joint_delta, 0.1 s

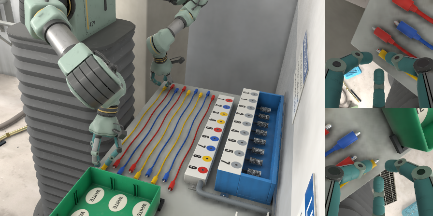R joints 80 39 -137 139 -162 101 51, 248 -285 37, 0 -35 -94, -87 -47 18, 23, tips 0 -20 146, 17 9 146, -17 9 146. L joints 78 41 -136 138 -164 107 46, 247 306 37, -1 42 -91, 87 -45 -21, 24, tips 0 20 147, 17 -10 147, -18 -10 147. Torso joints 463. Base. Camera 675 -996 730, -27 81 -52, 94 33 4

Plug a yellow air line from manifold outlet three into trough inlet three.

R477554520479485447460499t500501500i500500500m500500500 L485524509474499454488501t500500500i500499500m500500500 B500500500
